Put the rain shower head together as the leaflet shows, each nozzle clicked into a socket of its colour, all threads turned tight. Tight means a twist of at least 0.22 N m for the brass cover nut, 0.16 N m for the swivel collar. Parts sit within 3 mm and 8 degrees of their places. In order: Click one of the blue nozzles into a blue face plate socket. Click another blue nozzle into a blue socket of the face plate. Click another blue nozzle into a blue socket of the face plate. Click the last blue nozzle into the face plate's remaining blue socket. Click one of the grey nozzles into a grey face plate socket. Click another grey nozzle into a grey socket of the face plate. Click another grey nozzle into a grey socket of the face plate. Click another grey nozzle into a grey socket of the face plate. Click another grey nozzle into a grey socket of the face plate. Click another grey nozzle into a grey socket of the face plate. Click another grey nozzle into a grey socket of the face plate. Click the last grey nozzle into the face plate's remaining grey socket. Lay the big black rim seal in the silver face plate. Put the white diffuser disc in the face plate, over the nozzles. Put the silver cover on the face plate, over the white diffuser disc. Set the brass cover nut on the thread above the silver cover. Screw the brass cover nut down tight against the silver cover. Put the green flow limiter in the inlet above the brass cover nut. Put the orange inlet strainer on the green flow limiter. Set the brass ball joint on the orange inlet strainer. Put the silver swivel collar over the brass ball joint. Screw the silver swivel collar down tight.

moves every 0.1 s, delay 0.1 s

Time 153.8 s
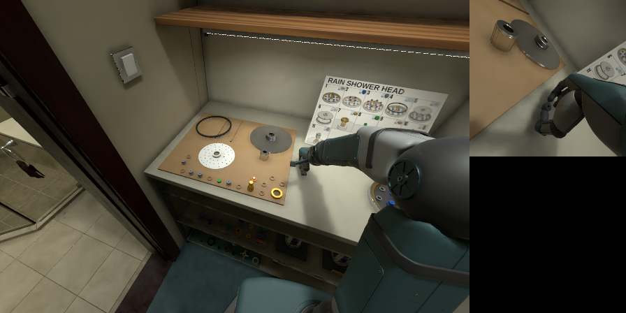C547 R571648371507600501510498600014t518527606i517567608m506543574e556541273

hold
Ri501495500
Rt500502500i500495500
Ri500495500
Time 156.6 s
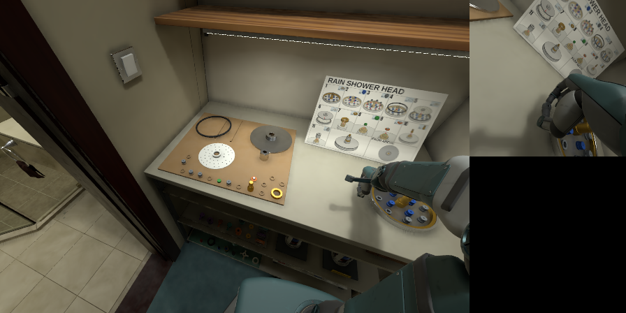C547 R614639337506600499552497585004t518533606i518560608m506544565e556537252

R542496466500513499500
R537497470500511499500
R528501477499508499500
R517506486499504500500
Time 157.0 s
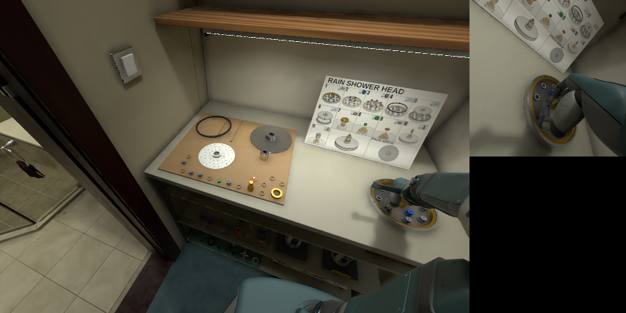C547 R629638324506600498567497574004t518533606i518560608m506544565e556537251

R509507493500502500500
hold
R501501498500500499500
hold
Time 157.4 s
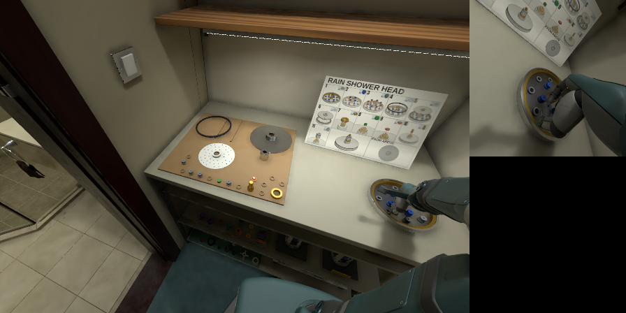C547 R632640322506600498569497572004t518533606i518560608m506544565e558537252

hold
hold
hold
hold
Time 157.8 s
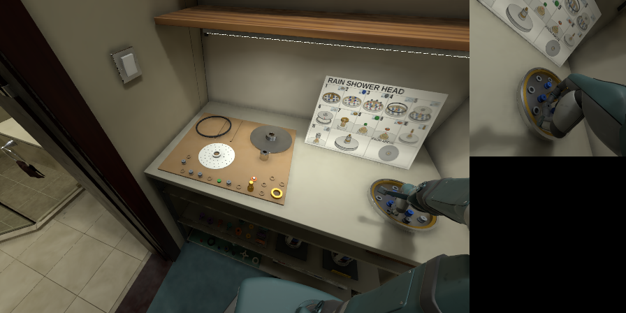C547 R632640322507600498569497572004t518533606i518560608m506544565e558537252

hold
hold
R500505501
R500511501500500501500
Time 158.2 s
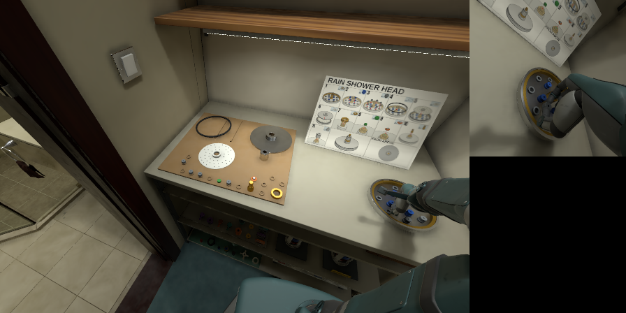C547 R632640322507600498569497572004t518533606i518560608m506544565e558537252

R500513501
R500510500
R499505500
hold
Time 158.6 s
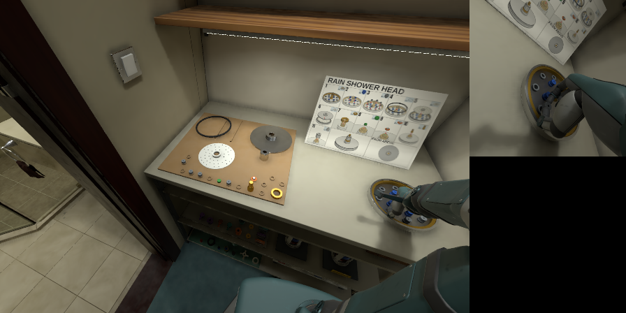C547 R632645322506600497569498572004t518533606i518560608m506544565e561537254

hold
R501500500
Rt500501499m500500499
Rt500501500i500499500
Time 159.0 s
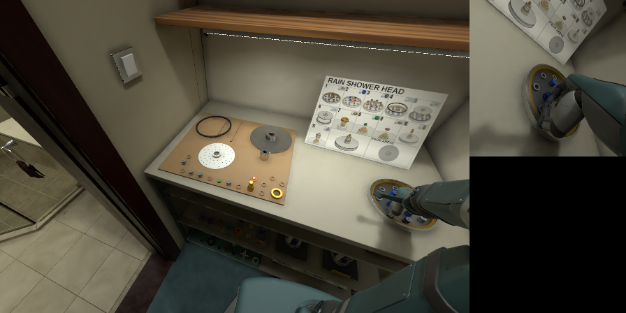C547 R632645322506600497569498572004t518533606i518560608m506544565e561537254

Rt500499500i500501500m500500501
Rt500496501i500503500m500500501
Rt500496500i500504500
hold
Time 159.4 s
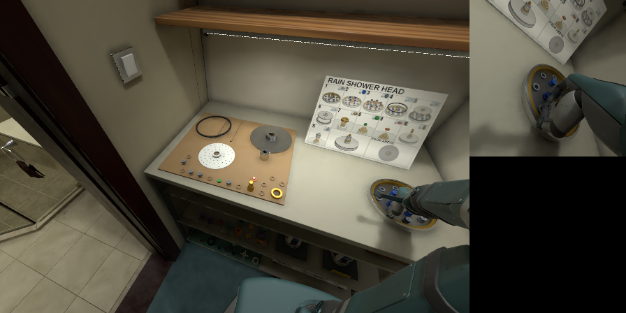C547 R632645322506600497569498572009t518530607i518562608m506544566e561537254

Ri500503500m500499503
Rm500499505
Rt500501500
R500496500
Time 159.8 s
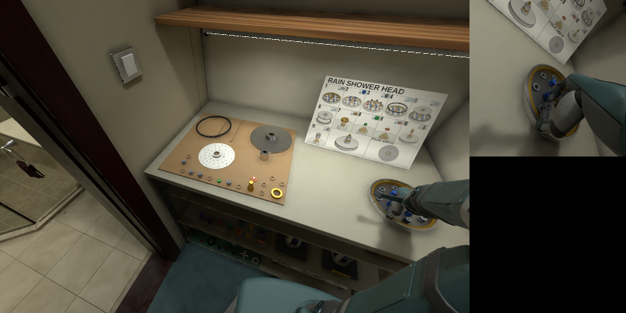C547 R632645322506600497569498572011t518529606i518565608m506543569e561537254

R500492500i499500500
R500492499500500500500m500500501
R500493498m500500502
R500496498m500500503
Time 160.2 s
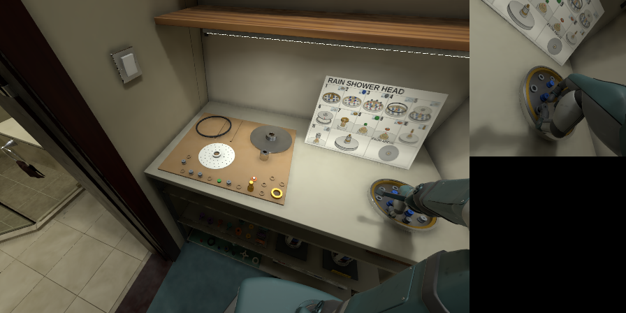C547 R632642322506600497569498572010t518529606i517565608m506543571e560537253

hold
hold
Rm500500501
Rt500505500i501494500
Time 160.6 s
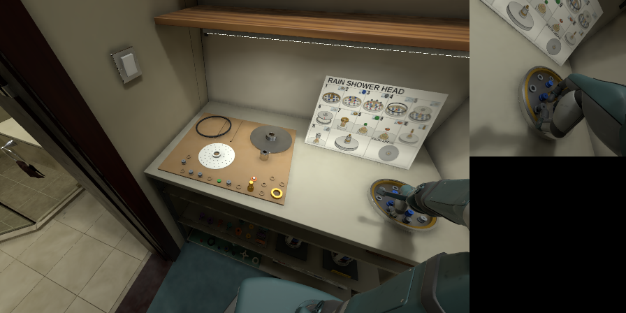C547 R632641321506600497569498572010t518529606i517565608m506543573e559537252

hold
Ri501494499
Ri501494499
Ri501495500
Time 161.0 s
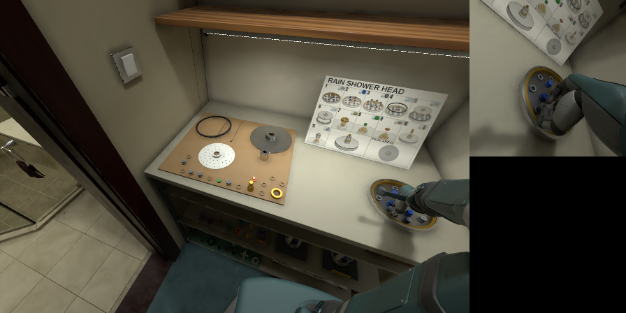C547 R632641321506600497569498572002t518534606i518559608m506543574e559537252

Rt500501500i501495500
Rt500503500i500495500
Rt500503500
Rt500504500
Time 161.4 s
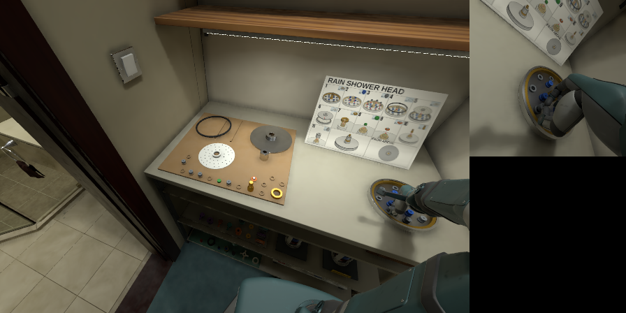C547 R632641321506600497569498572000t518537607i519552608m506543574e559537252

Rt500503500
Rt500504500
R500503499t500505500
R500506499t500501499i501498499
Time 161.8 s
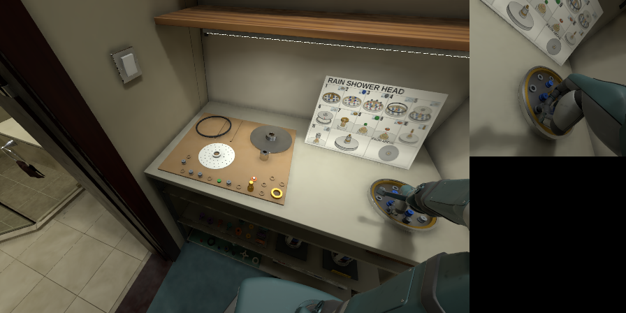C547 R632641321506600497569498572000t518540607i519552608m506543574e559537252

R500507499500500500500t500501498i501496498m500500498
R500507499t500502498m500500497
R500510499t501506497i501494497m500500497
R500513498t501507497i501493497m500500497
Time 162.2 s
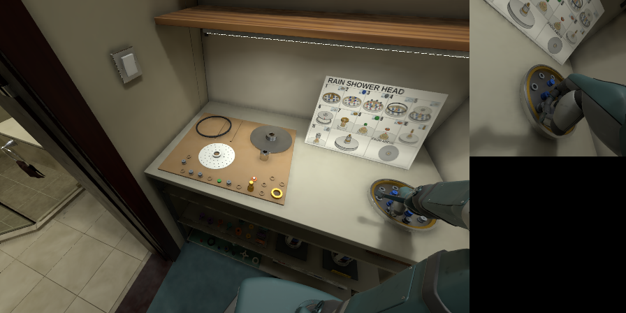C547 R633644321507600498569497572000t518540605i520550606m506543571e560537253

R500516497t501507497m500500497
R500517497m500500497
R499517497499500501500m500500497
Rm500500497
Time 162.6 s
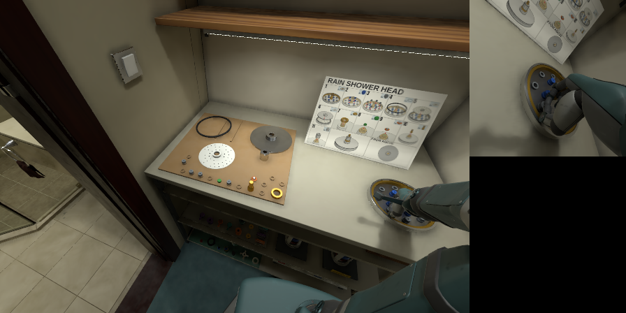C547 R633645322507600499570496572000t518540604i521550605m506543568e561537255

Rm500500497
Rm500500497
R498515497i500494499
R499508497t500502500i499499500m500500501
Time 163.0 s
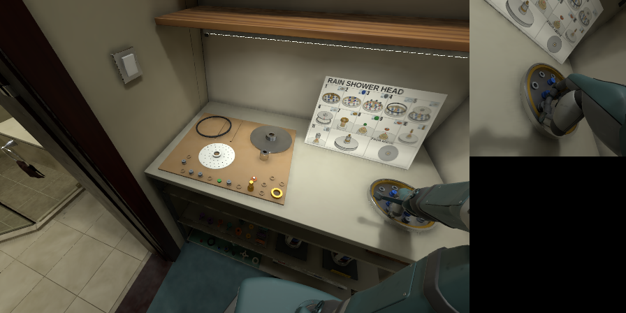C547 R633645322507600499570496571000t518540604i522550605m506543564e561537255

R497500498t500493503i497508502m500500506
R485491502499497500500t500487502i496516503m500500509
R472484506500493500500t500488502i497517502m500500508
R458485509500491500500i498510501
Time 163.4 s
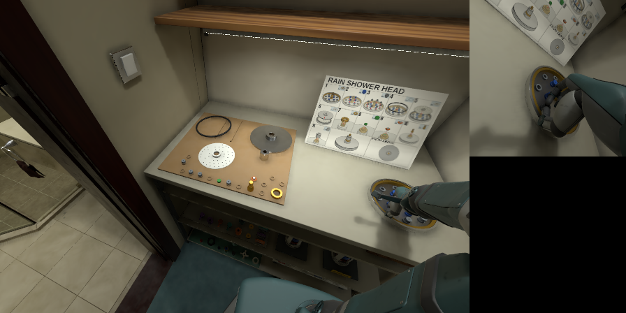C547 R628643322506600498567497574005t517532606i519561608m506543571e558537252

R450491512500489501500t500497500
R448495513500488501500
R446495514500487501500
R445495514500486501500
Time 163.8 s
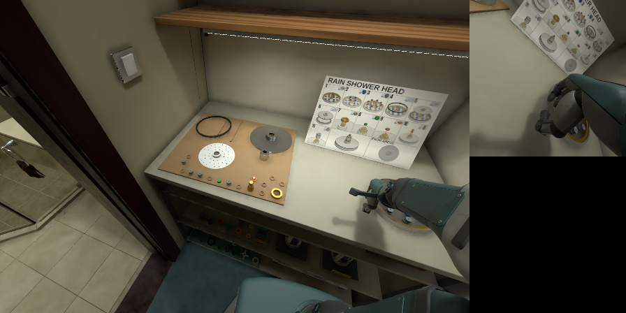C547 R605638327506600499552497586013t517527606i517567608m506543574e548536241

R444495515500485501500
R444495515501485502500
R444495515501485502500
R444495514500484502500
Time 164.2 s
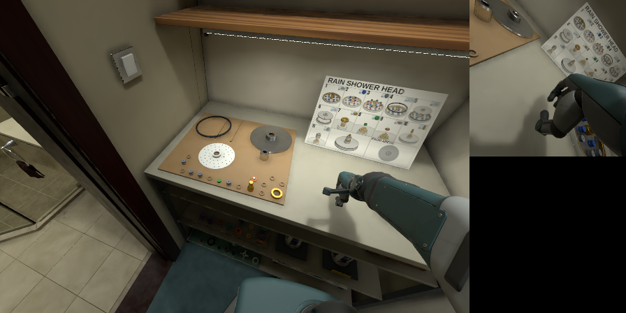C547 R585637331505600501534497594013t517527606i517567608m506543574e546537235

R443494514500484502500
R443494515500484502500
R442495515500484502500
R442496514500484502500
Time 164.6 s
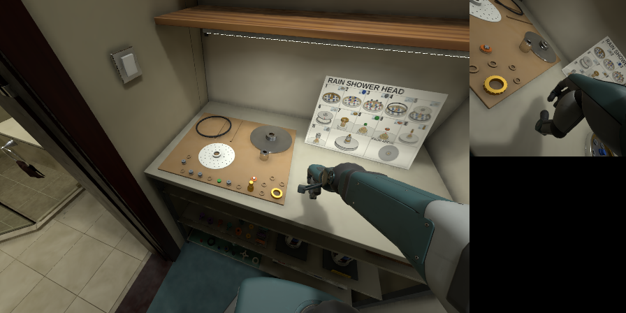C547 R560634338504600501509498600013t517527606i517567608m506543574e549537232

R442496513500484502500
R442496513500485502500
R442497513500486502500
R442499513500486502500
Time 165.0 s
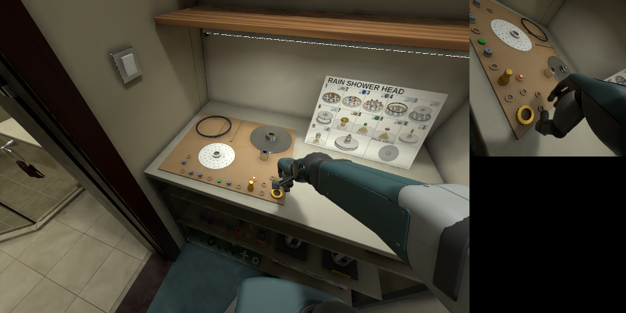C547 R540632342502600502489499599013t517527606i517567608m506543574e551537236

R442500513500487502500
R442502513500487502500
R443503512500488501500
R448503511500490501500
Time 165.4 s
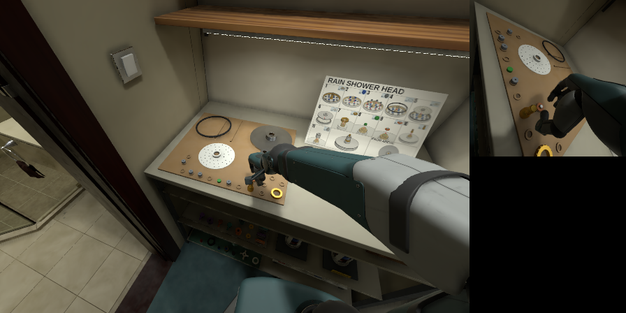C547 R517633348501600501470499595013t517527606i517567608m506543574e551536246

R455503509500492502500
R467505506501494501500
R480506503501497501500
R491504501500499501500
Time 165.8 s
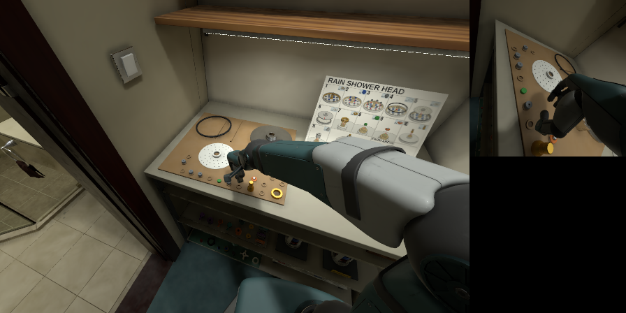C547 R501635351500600501460499592013t517527606i517567608m506543574e547537256

hold
hold
hold
hold
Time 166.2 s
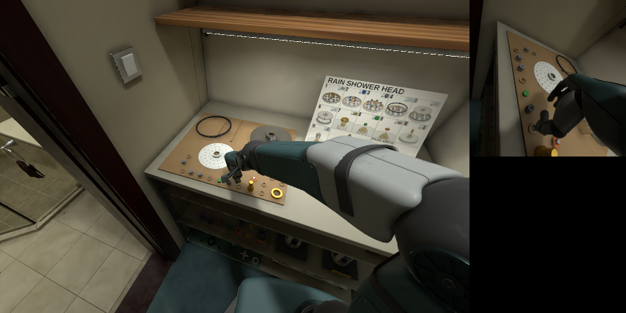C547 R500635352499600501460498591013t517527606i517567608m506543574e546537257

hold
hold
hold
hold
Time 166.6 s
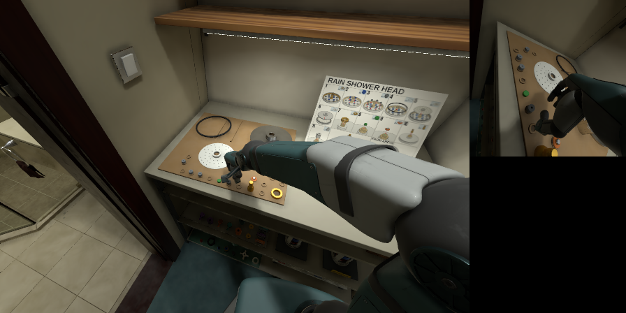C547 R500635352499600501460498591013t517527606i517567608m506543574e546537257

R496506498500499500500
R492512497500498500500
R491517496500497500500
R492520496
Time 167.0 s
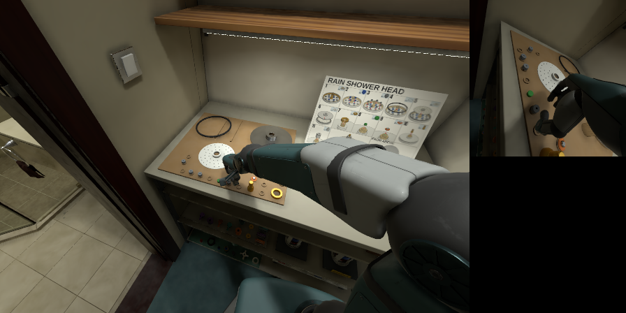C547 R497639351499600501458498591013t517527606i517567608m506543574e545537259

R495518497
R498513499
R500507500
hold
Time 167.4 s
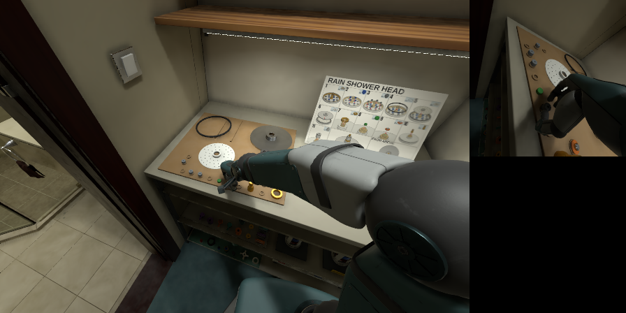C547 R496646350499600501457499590013t517527606i517567608m506543574e542538263

R500500500
hold
Rt500505500i500495500
hold
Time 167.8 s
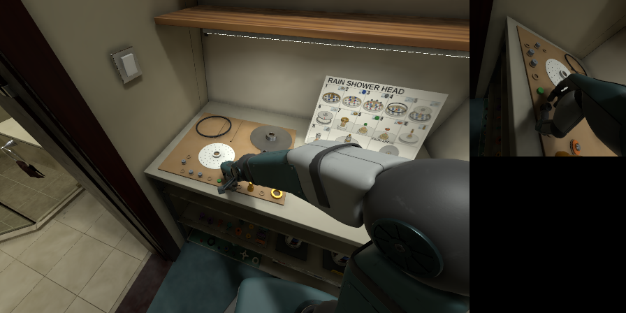C547 R496646350499600501457498590012t517528606i517566608m506543574e542539263

Ri500495500
Ri501495500
Rt500501500i501495500
Rt500497500i500499499
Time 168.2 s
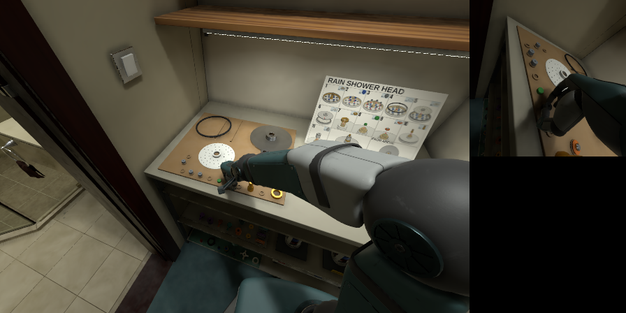C547 R496646350499600501457498590005t517532607i518560609m506543574e542539263

Rt500500499i500498498m500500499
Rm500500497
Rt501504498i501497499
Rt501503499m500500497
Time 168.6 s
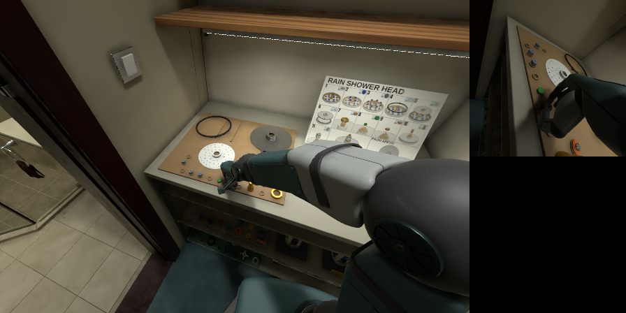C547 R496646350499600501457498590005t517531606i518559607m506543572e542539263

Rm500500497
Ri500497499m500500497
Rt500501499i500498499m500500497
R500499500m500501498
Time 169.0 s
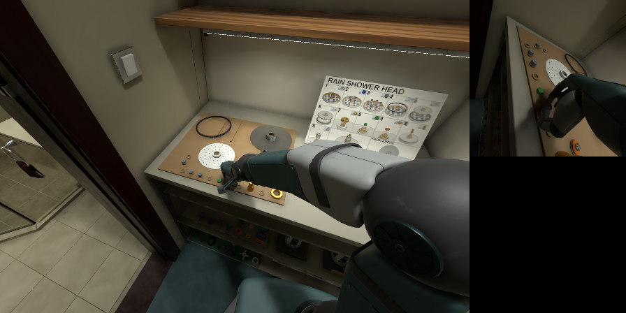C547 R496646350499600501457498590004t518532606i518560608m507543569e542539263

R500494500
R501488500i500497499
R506486501501501500500
R513486502500503500500
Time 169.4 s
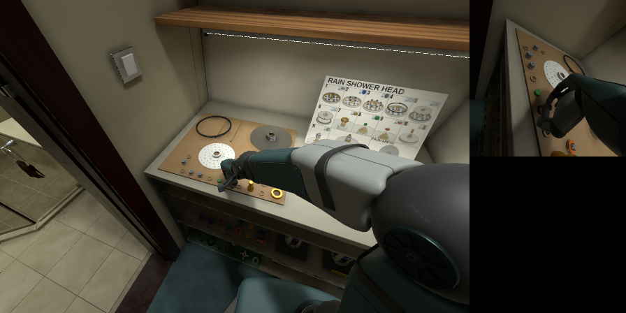C547 R497642350499600502457498590005t518532606i518560608m507544567e544538260

R525483503500506500500
R538479505500509500500
R546478505500511500500
R550480504500512500500
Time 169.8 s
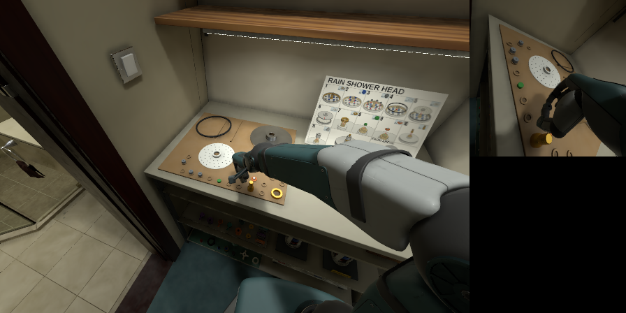C547 R508635352499600502466498594005t518532606i518560608m507544567e547537255

R553483503500512499500m500500501
R555485501500513499500
R557489500500514499500t500502499i501496498m500500499
R557493498500514499500t499503499i501495498
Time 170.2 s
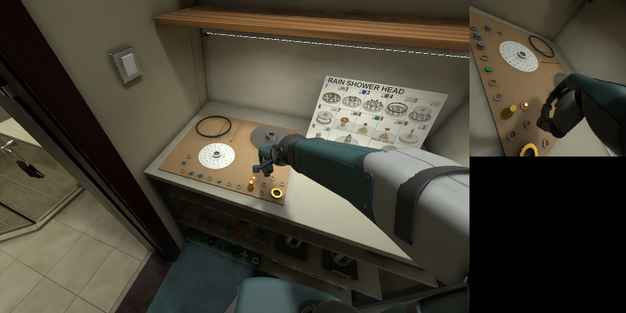C547 R530627352499600502485498599005t518532606i518560608m507544568e551536246

R558497495500514499500m500500498
R558500493500515499500m500500498
R557503491500515500500
R557506490500515499500
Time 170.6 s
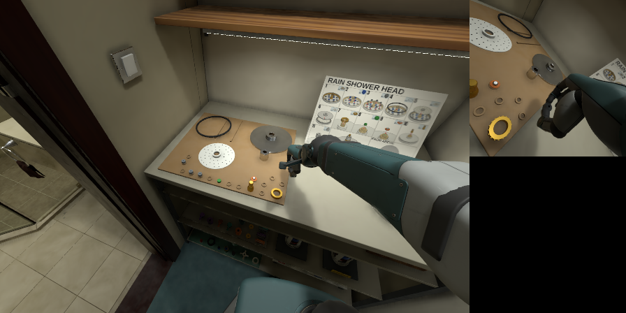C547 R553626350500600503506497600005t517532606i518560608m507544565e551536241

R558507489500515499500
R558508489500515499500
R557509488500515499500
R557509488499515499500
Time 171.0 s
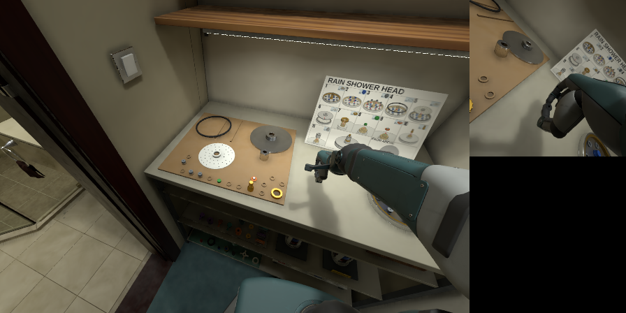C547 R578630345500600503531497595005t517532607i518560608m507544565e550536241

R557508488500515499500
R557508488500514499500
R557508487500514499500
R557508488500514499500
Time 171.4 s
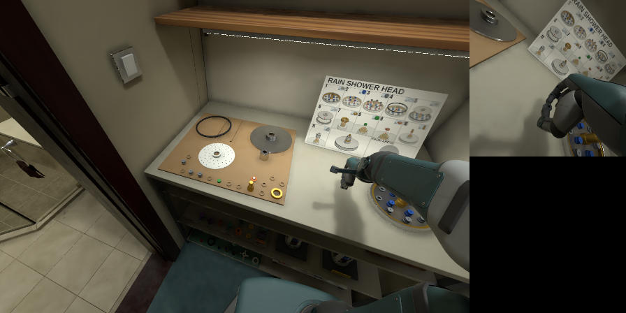C547 R598633342501600502548498588005t517532607i518560608m507544565e551536245

R557508487500513499500
R556508487500512499500
R551508488500511499500
R544508490500509500500
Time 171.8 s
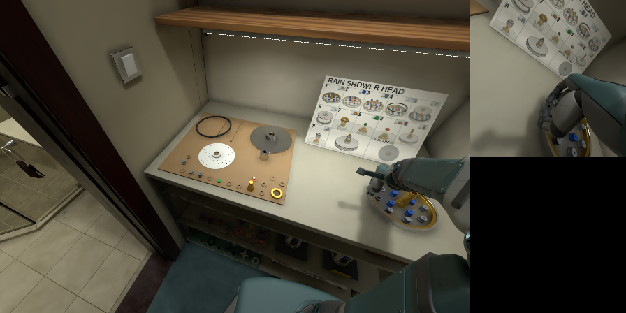C547 R623636337501600502565497576005t517532607i518560608m507544565e558537254

R529509492500506500500
R515511495
R506507497500501499500t501502499i501496499
Rt500501499i500497499m500500501
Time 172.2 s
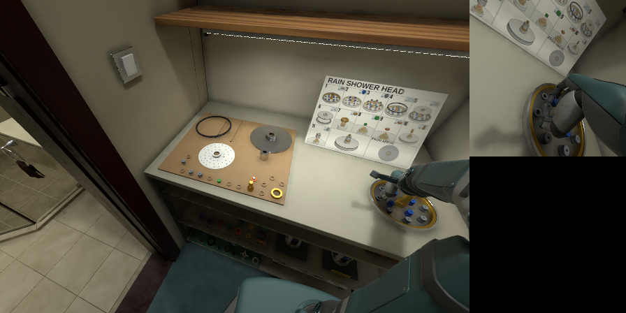C547 R631640335501600502569498572005t517532607i518560608m507544565e563538257

Rm500500502
hold
Rm500500502
hold
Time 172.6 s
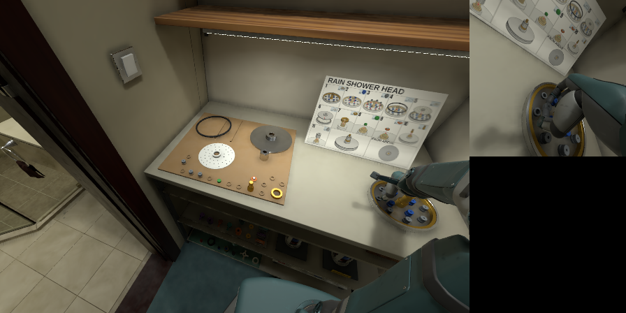C547 R631640335502600502569497572005t518532607i518560608m507544567e563538258

hold
hold
hold
R500506501
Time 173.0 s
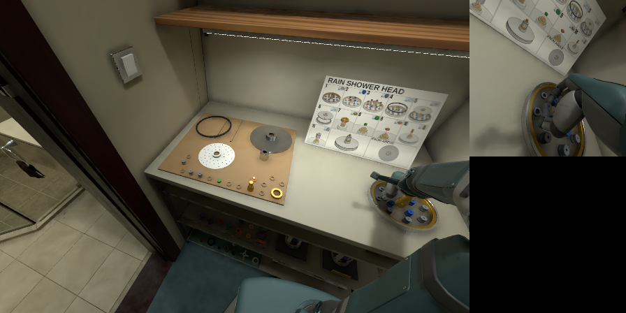C547 R631640335502600502569497572005t518532607i518560608m507544567e563538258

R499511502500499500500
R499512501
R500510500
R500506500
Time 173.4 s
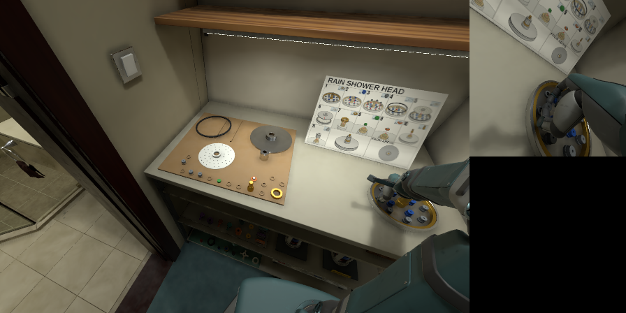C547 R631644335502600502569497573005t518532607i518560608m507544567e564538259

hold
hold
hold
Ri500498499
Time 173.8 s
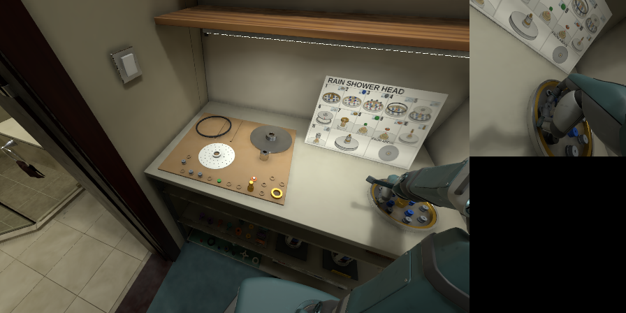C547 R631645335502600502569497573005t518532606i518560608m507544567e565539260

Rt500500501i500499500
Rt500498500i500502500
Rt500495500i500504500
hold
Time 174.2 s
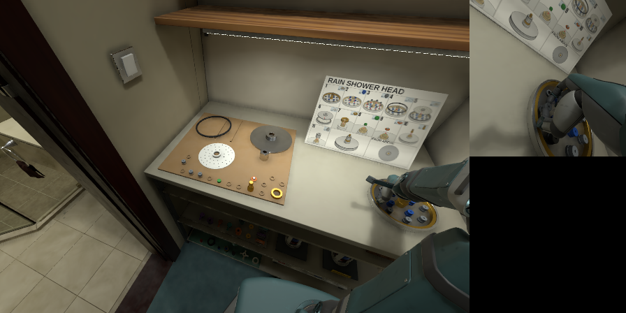C547 R631645335502600502569497573007t518531607i518561609m507544567e565539260

Rt500499500i499504500m500500501
Rm500499504
Ri500501499m500499505
R500498500m500500505
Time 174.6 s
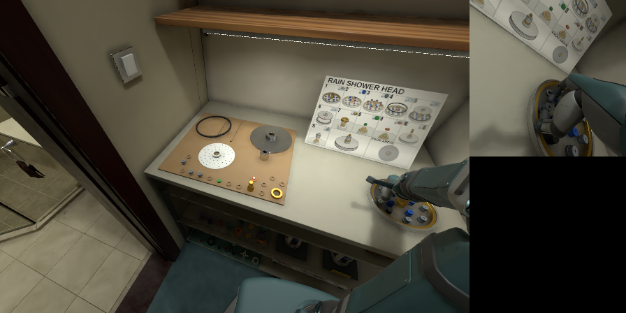C547 R631645335502600502569497573011t518529607i517565609m507543570e565539260

R500494500
R501491499
R502492497500501500500
R502496497
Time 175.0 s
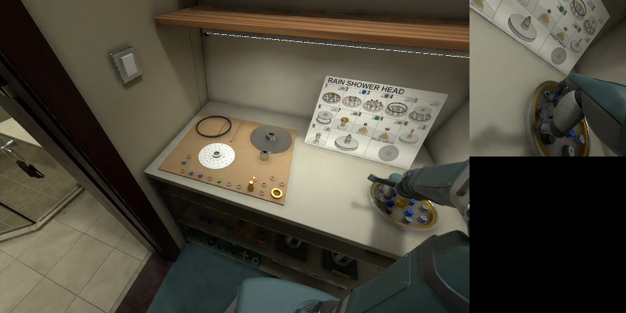C547 R631642335502600502569497573010t518529607i518565608m507544574e564538259

hold
hold
hold
Rt500505500i500495500
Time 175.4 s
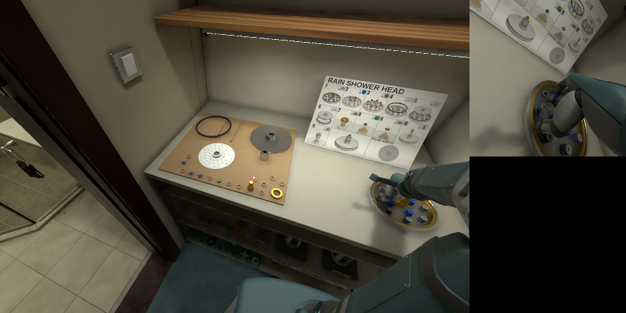C547 R632642334502600502569497572010t518529607i518565608m507544574e564538258

hold
Ri500495500
R500499500i501495500
Rt500501500i501495500
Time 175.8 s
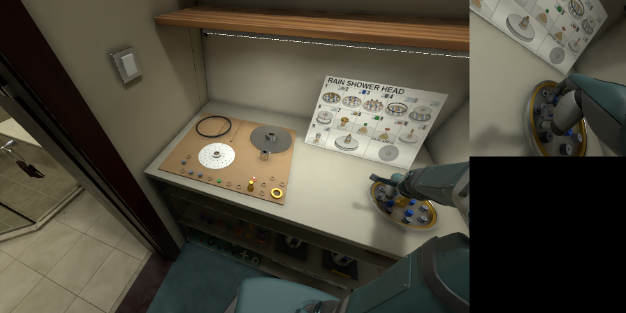C547 R632642334502600502569497572003t518534607i518560608m507544574e564538258

Rt500498500i501495500
Rt500496500i500495500
Ri500495500
Rt500503499i500499499
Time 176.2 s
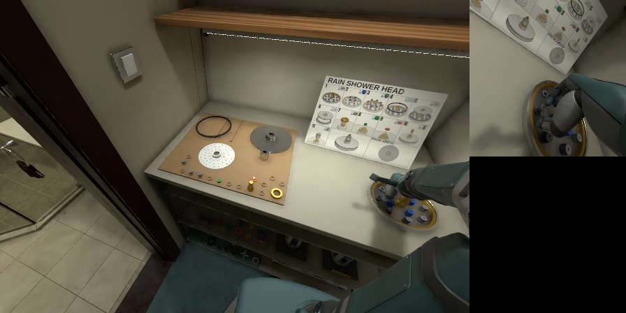C547 R632641334502600502569497572002t518531607i519553608m507544574e564538258

Rt500505500i500498500
hold
Rt500504500
R500502500t500504500
